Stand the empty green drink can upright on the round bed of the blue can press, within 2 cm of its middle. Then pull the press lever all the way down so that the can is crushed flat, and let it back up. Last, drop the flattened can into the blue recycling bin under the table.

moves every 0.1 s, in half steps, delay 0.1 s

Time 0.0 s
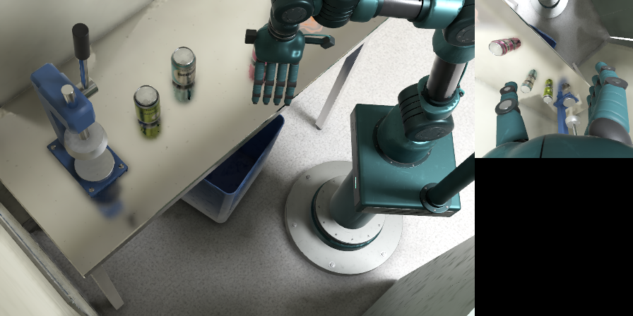C567 R542783419500600500498500400126t500424645i535574647m512574647r488574647l465574647

hold
R497504500500506503500t500503500i500496500m500496500r500496500l500496500
R494508500500512506500t500507500i500493500m500493500r500493500l500493500
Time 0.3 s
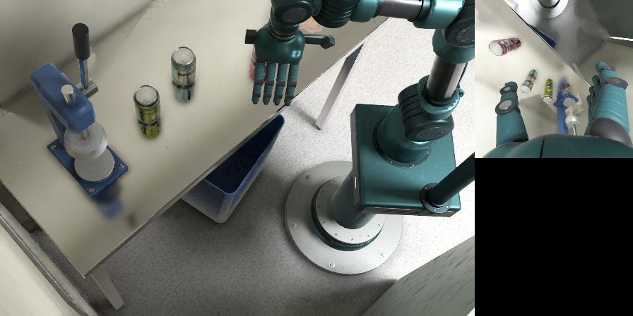C567 R541784419499600500497500400126t500425645i535573647m512573647r488573647l465573647

R487514498498522510500t500510500i500490500m500490500r500490500l500490500
R476528494492544518500t500510499i500490499m500490499r500490499l500490499
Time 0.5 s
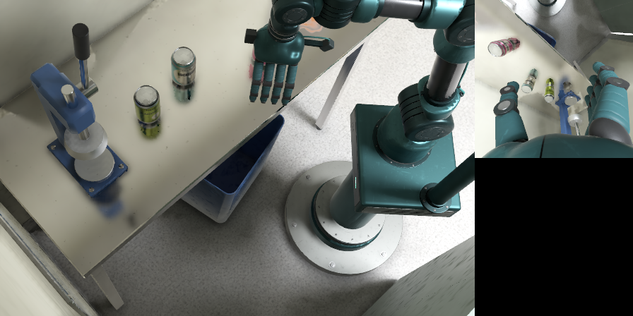C567 R540785419496600500490499401117t500430645i535566647m512566647r488566647l465566647

R466544492487566527500t500509499i500490499m500490499r500490499l500490499
R457556490478586535500t500508500i500490500m500490500r500490500l500490500
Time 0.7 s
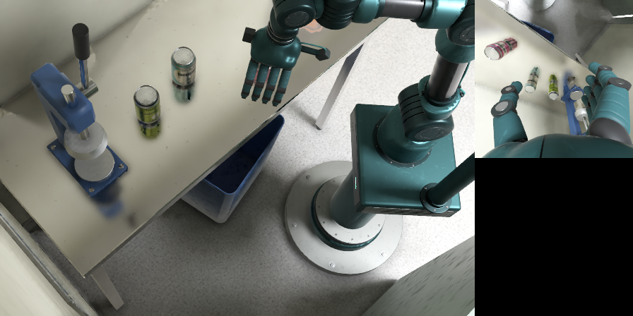C567 R537789418487599497469494405105t500436645i535560647m512560647r488560647l465560647

R450562488473596539500t500507499i500495500m500495500r500495500l500495500
R447566488466600540500t500507499i500495500m500495500r500495500l500495500
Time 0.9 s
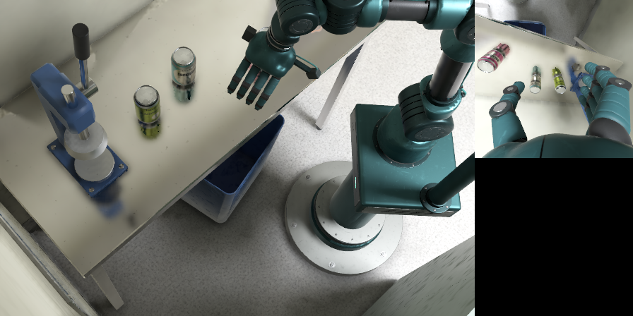C567 R531795417473596496441480422097t500439645i535555647m512555647r488555647l465555647

R447566488463600540500t500501500i500499500m500499500r500499500l500499500
R447566488459600538500t500504501i500495500m500495500r500495500l500495500
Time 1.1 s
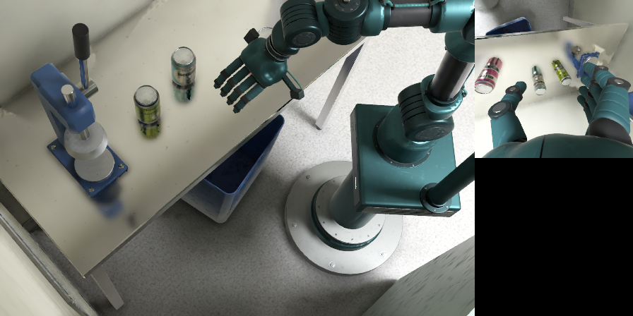C567 R526802416459591496422463449093t500442645i535553646m512553646r488553646l465553646

R448566490456596538500t500499500i500499500m500499500r500499500l500499500
R447566491455594540500t500503499
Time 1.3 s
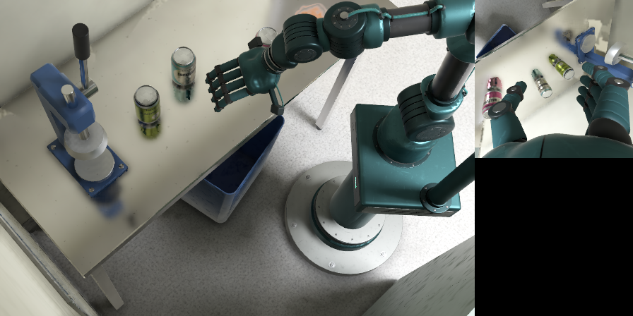C567 R520808415447585499417447483091t500442645i535551646m512551646r488551646l465551646

R448564492454592538500t500504500i500499500m500499500r500499500l500499500
R450564491454586538500t500502499i500501500m500501500r500501500l500501500
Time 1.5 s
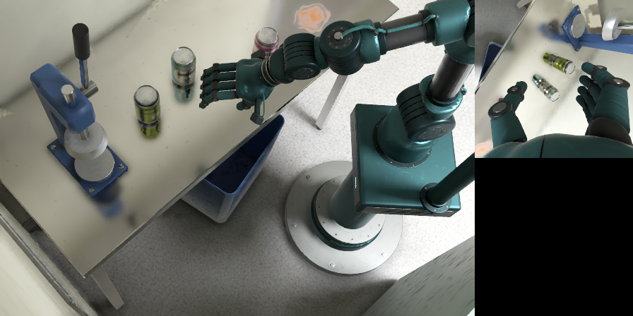C567 R514814414437577506425437519090t500443645i535552646m512552646r488552646l465552646

R451562493456580538500t500502500
R452560494456576538500
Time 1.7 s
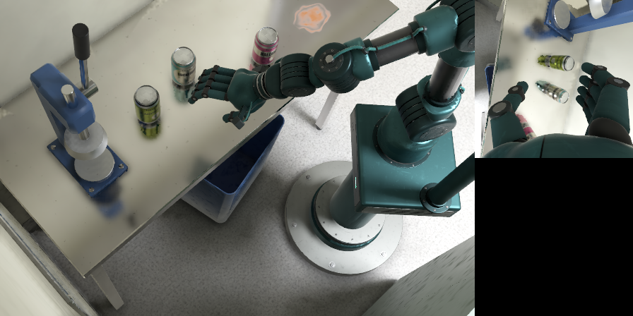C567 R509821414430570513443433548089t500445644i535552646m512552646r488552646l465552646

R455558494458574537500
R456558496459572538500
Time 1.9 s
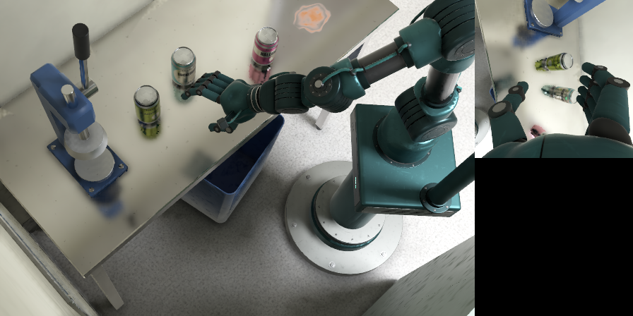C567 R505826414426563522466436569089t500445645i535552646m512552646r488552646l465552646

R455558494459568541500
R455556497459568544500
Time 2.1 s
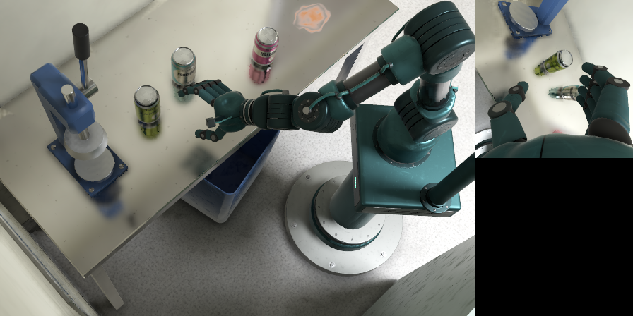C567 R500832414424556532494444583089t500445645i535552646m512552646r488552646l465552646

R456556501459566547500
R457554503460566551500
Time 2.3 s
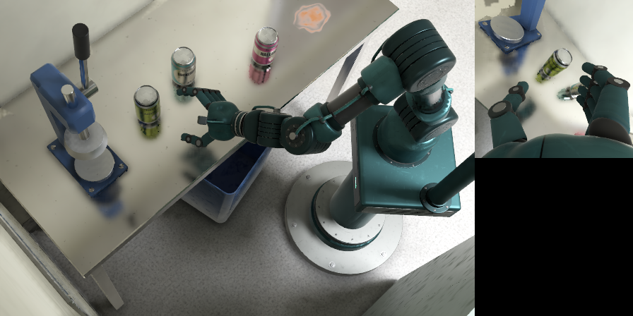C567 R496837414424550542521458588089t500445645i535552646m512552646r488552646l465552646

R460550506461562553500
R464544508465558552500
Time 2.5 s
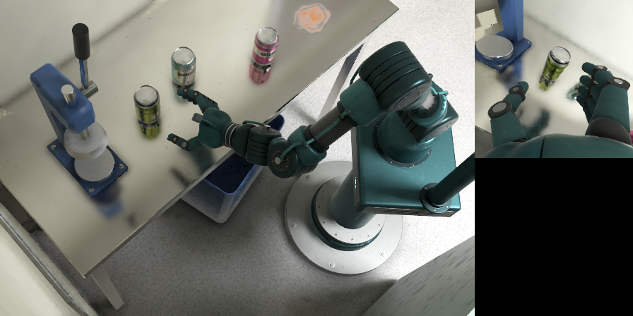C567 R492842415426542552546476585089t500445645i535552646m512552646r488552646l465552646

R472532511473546542500
R481520509483530529500
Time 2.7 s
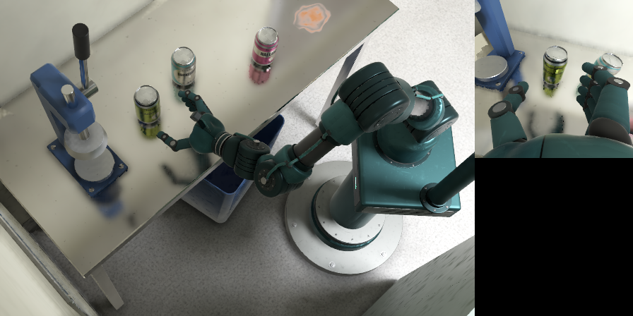C567 R489846416430537561563492577089t500445645i535552646m512552646r488552646l465552646

R491508505490514516500
hold
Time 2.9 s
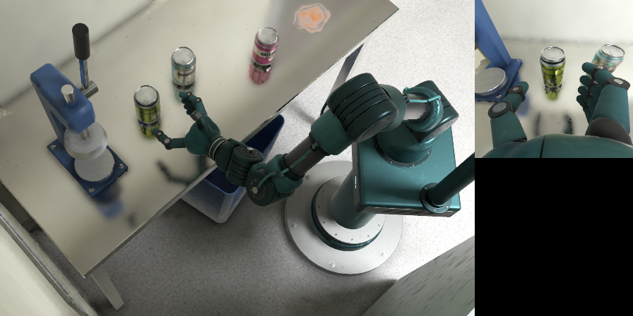C567 R487847417431535564568500573089t500445645i535552646m512552646r488552646l465552646

hold
hold
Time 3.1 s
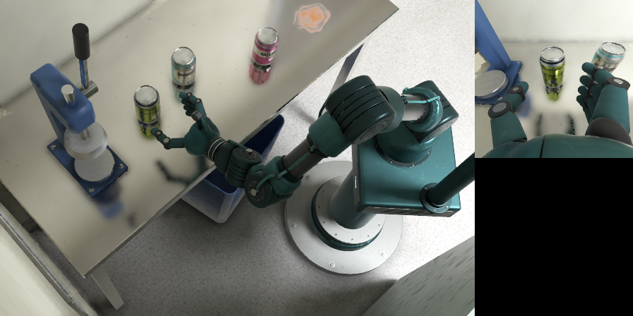C567 R487847417431534564568500573089t500445645i535552646m512552646r488552646l465552646

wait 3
R492506507
R485512516
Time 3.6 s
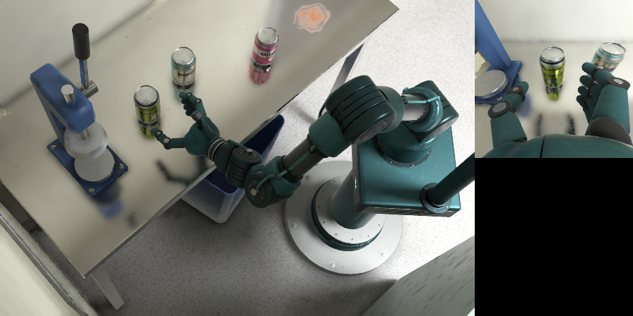C567 R487847417431534564568500573089t500445645i535552646m512552646r488552646l465552646

R470524529
R459532538
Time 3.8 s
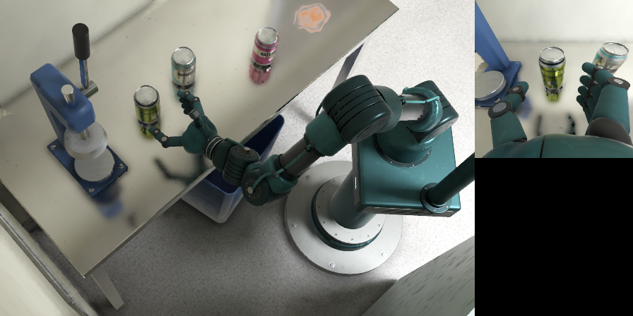C567 R484849420431534564568500573089t500445645i535552646m512552646r488552646l465552646

R453536544
R455532542t500502500i500498500m500498500r500498500l500498500
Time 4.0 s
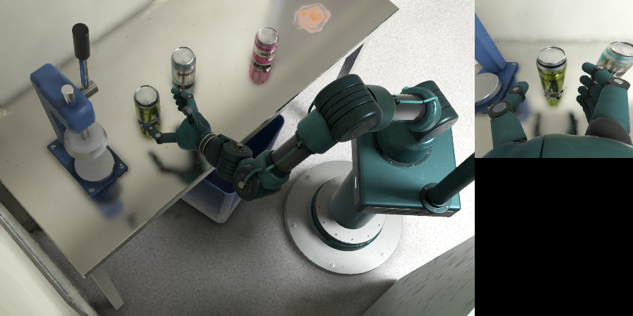C567 R480853424431534564568500573089t500445645i535552646m512552646r488552646l465552646

R459526538500500500500t500506500i500494500m500494500r500494500l500494500
R464522534t500509500i500491500m500491500r500491500l500491500
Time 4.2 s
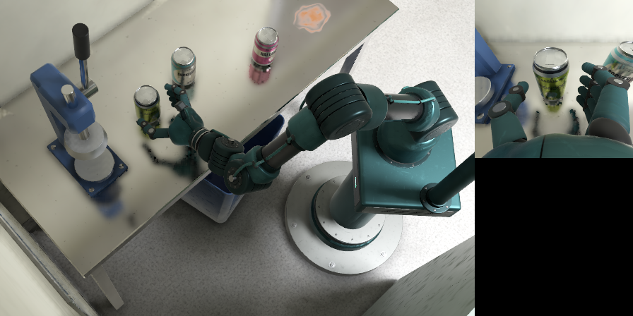C567 R475856428431534564568500573086t500446645i535551646m512550646r488550646l465550646

R474514525t500511500i500489500m500489500r500489500l500489500
R485510513t500509500i500489500m500489500r500489500l500489500
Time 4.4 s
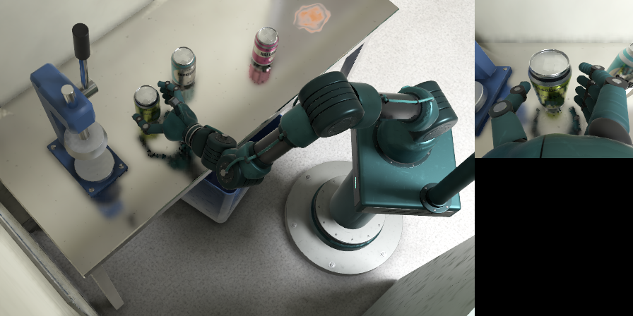C567 R473857431431534564569500573074t500451645i535544646m512544646r488544646l465544646

R492506507t500507500i500488500m500488500r500488500l500489500
Rt500506500i500488500m500488500r500488500l500488500
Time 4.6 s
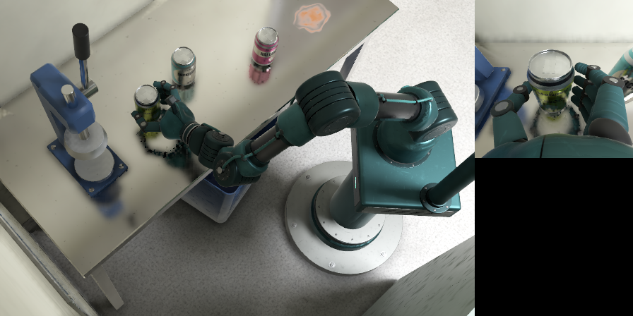C567 R472858432431534564568500573064t500455645i535538646m512538646r488538646l465538646

Rt500507500i500488500m500488500r500488500l500488500
Rt500496500i500495500m500501500r500502500l500500501
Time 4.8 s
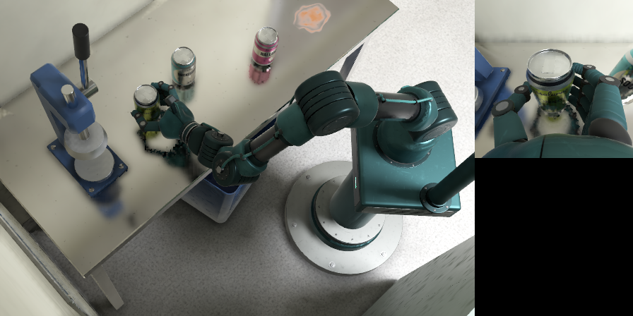C567 R472858432431534564568500573060t500454645i535531647m512533647r488534647l465533647

Rt500502500i500501500m500500499r500500499l500501500
Rt500507499i500501499m500499499r500499499l500500499
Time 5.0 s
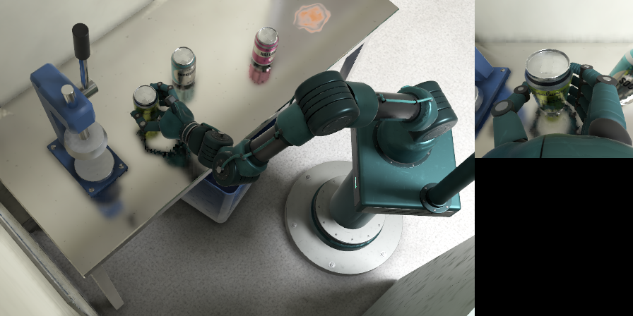C567 R472858432431534564568500573063t500453645i535531647m512534647r488535647l465533647

Rt500512499i500499500m500496500r500496500l500496499
Rt500512499m500496500r500496500
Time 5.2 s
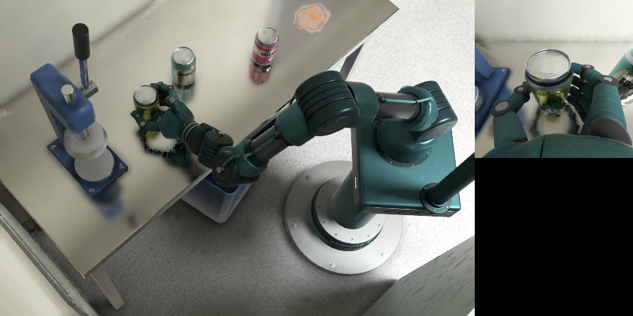C567 R472858432431534564568500573061t500454644i535532646m512534646r488534646l465533647

Ri500497499
Ri500496499m500495499r500495499l500495499
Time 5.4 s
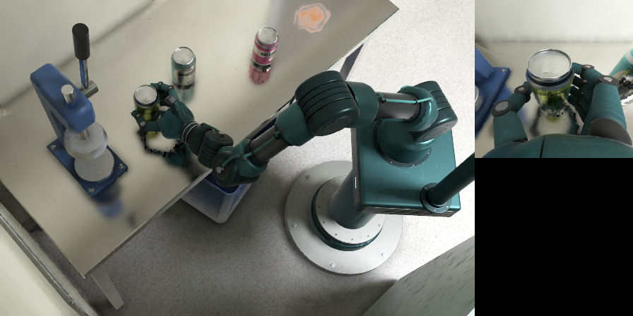C567 R472858432431534564568500573060t500455644i535532647m512534647r488534647l465533647

hold
hold
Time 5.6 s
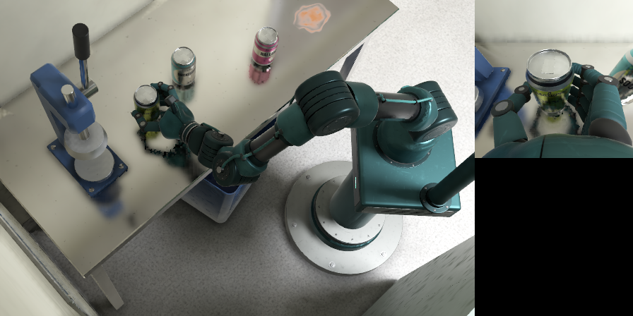C567 R472858432431534564568500573060t500455644i535532646m512534647r488534646l465533646

R500490497
R499480493500498500500
R498468473500492500500
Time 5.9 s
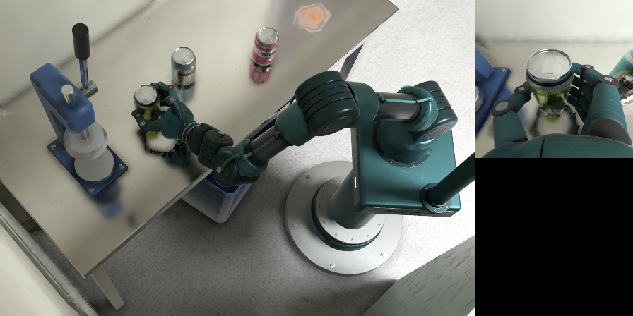C567 R472857432431534564568500573060t500455644i535531646m512534646r488534646l465533646

R495462451500484500500
R493462419500474500500
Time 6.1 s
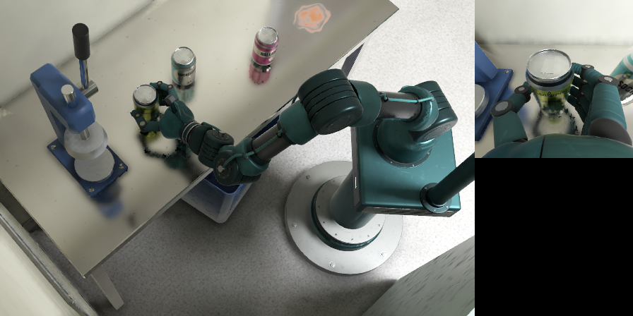C567 R471854428429534562566500575060t500455644i535531646m512534646r488534646l465533646

R487466394500468500500
R486476374500466500500
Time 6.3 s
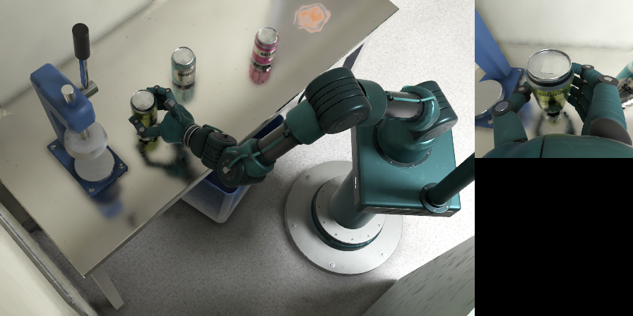C567 R470850419424534555558500581060t500455644i535531646m512534646r488534646l465533646

R483484371500464500500
R484494381500464500500
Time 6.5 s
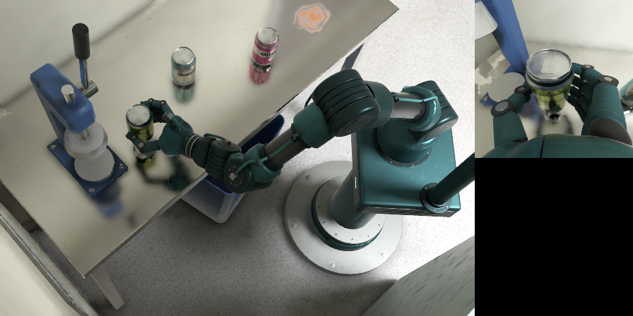C567 R468847407418534546548500588060t500455644i535531646m512533646r488534646l465533646

R485496398500468500500
R488500428500476500500
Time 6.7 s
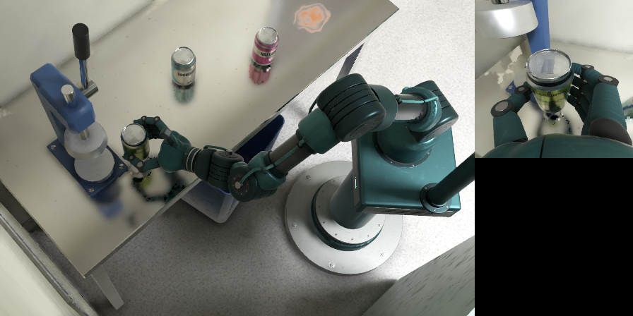C567 R466847395413534535538500593060t500455644i535531646m512533646r488534646l465533646

R490502455500482500500
R495502483
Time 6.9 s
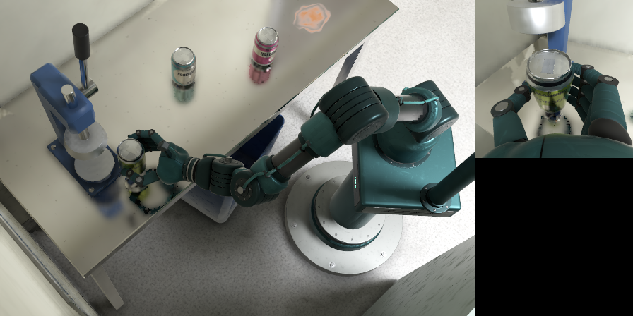C567 R465847388410534529530500595060t500455644i535531646m512533646r488534646l465533646

hold
R500500500
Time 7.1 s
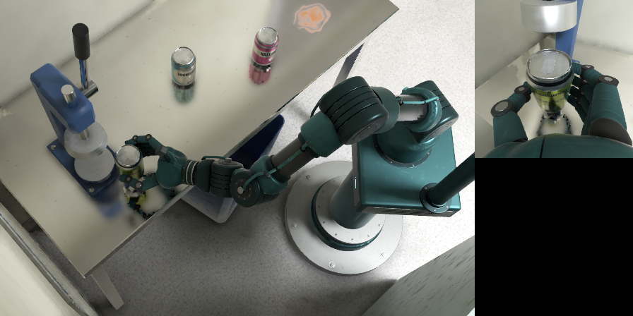C567 R464847386410534526528499596060t500455644i535531646m512533646r488534646l465533646

hold
hold
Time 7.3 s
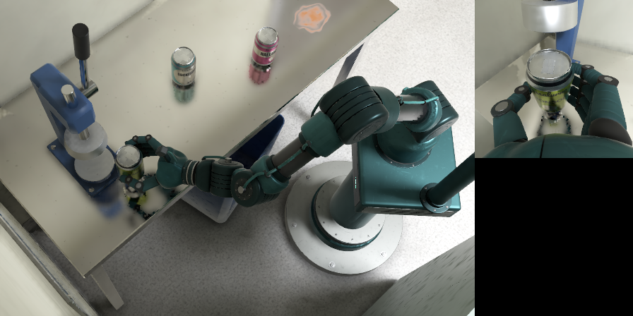C567 R464847386410534526528500596060t500455644i535531646m512533646r488534646l465533646

R490500504
R480500507
R461502513
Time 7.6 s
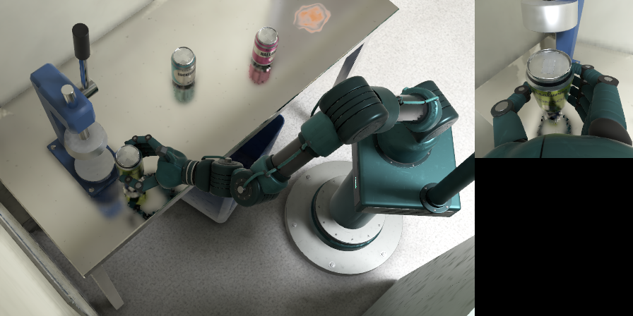C567 R463847387410534526528500596060t500455644i535531646m512533646r488534646l465533646

R444500515
R432502520
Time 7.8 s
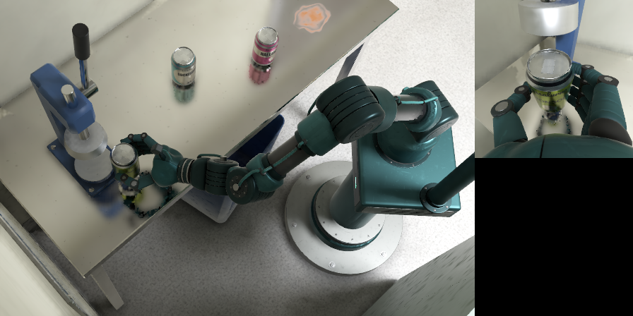C567 R459847388410534526528500596060t500455644i535531646m512533646r488534646l465533646

R429502519
R435506517
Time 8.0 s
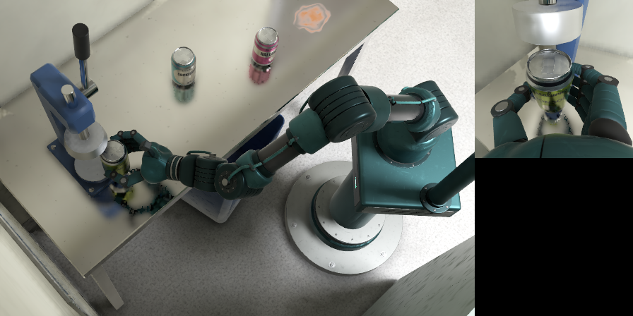C567 R452847390410534526528500596060t500455644i535531646m512533646r488534646l465533646

R444508515
R460510512
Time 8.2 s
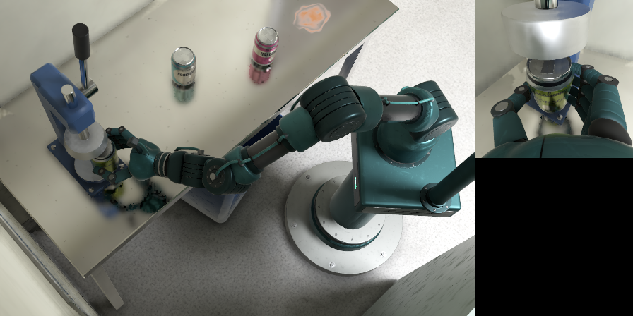C567 R445848392410534527528500596060t500455644i535531646m512533646r488534646l465533646

R474512507
R489510502
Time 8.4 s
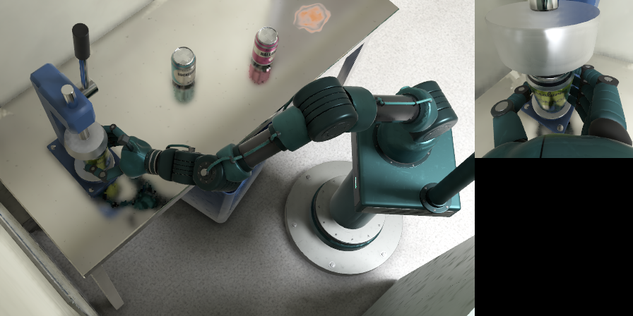C567 R442849393410534526528500596060t500455644i535531646m512533646r488534646l465533646

R494506502t500508500i500498500m500496500r500496500l500497500
Rt500503500i500499500m500499500r500499500l500499500
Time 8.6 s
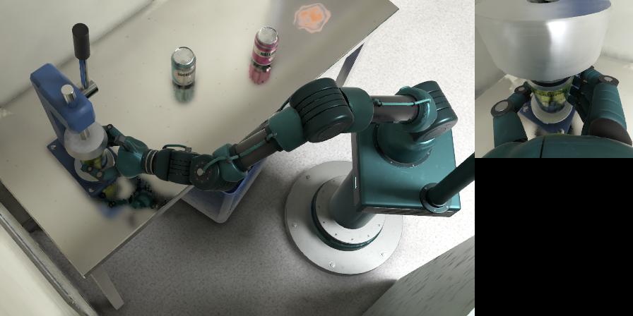C567 R441850393410534526528500596060t500455644i535531646m512533646r488534646l465533646

Rt500499500i500501500m500501500r500501500l500501500
hold
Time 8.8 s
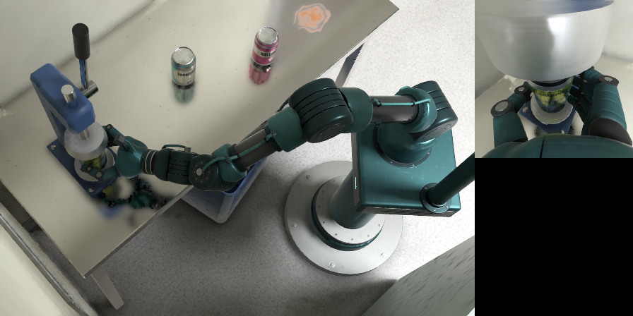C567 R440850394410534526528500596061t500455644i535532647m512534647r488534647l465533647

Rt500499500i500501500m500501500r500501500l500501500
Rt500499500i500501500m500501500r500501500l500501500
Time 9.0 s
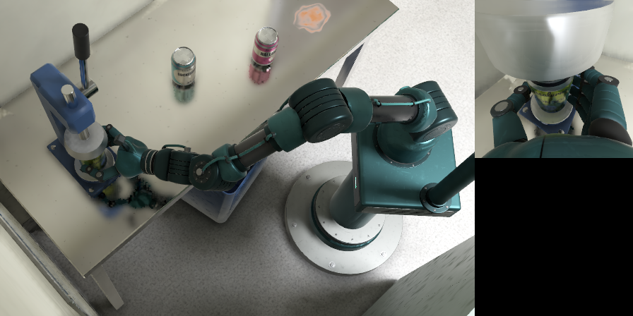C567 R440850394410534526528500596063t500453644i535533647m512535647r488535647l465534647

Rt500497500i500503500m500503500r500503500l500503500
Rt500493500i500509500m500508500r500508500l500509500
Rt500490500i500515500m500513500r500513500l500514500
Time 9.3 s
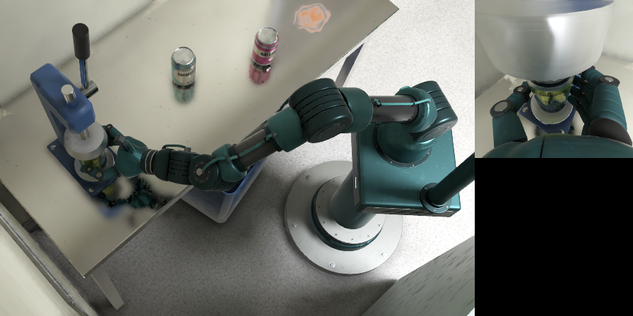C567 R440850394410534526528500596066t500452644i535534647m512537647r488537647l465536647

Rt500489500i500517500m500515500r500514500l500516500
Rt500492500r500511500
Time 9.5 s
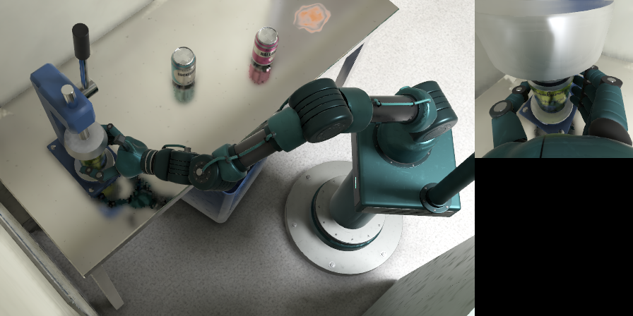C567 R440850394410534526528500596079t500447645i535543647m512544647r488545647l465544647

Rt500496500
Rt500499500
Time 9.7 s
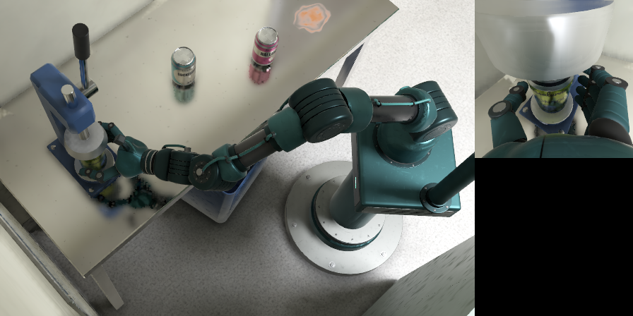C567 R440850394410534526528500596090t500443645i535551647m512551647r488551647l465552647

Rt500501500
Rt500502500i500501500
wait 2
R511500498
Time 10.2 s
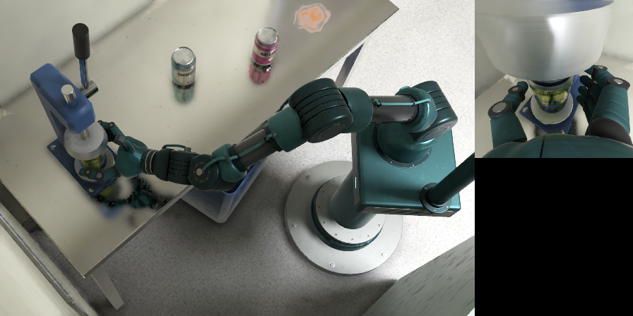C567 R440850394410534526528500596090t500444645i535553647m512552647r488553647l465553647

R524498495
R546496486
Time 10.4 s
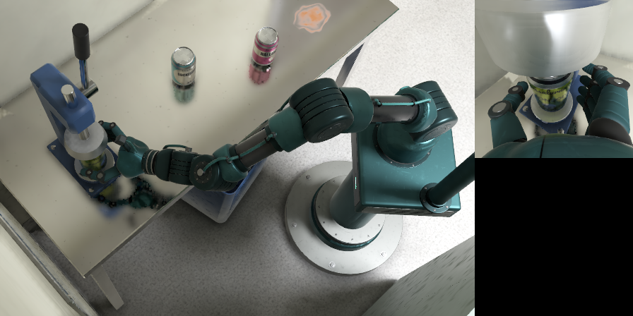C567 R443850393410534526528500596090t500444645i535553647m512552647r488553647l465553647

R565490483500498500500
R581476480499494498500
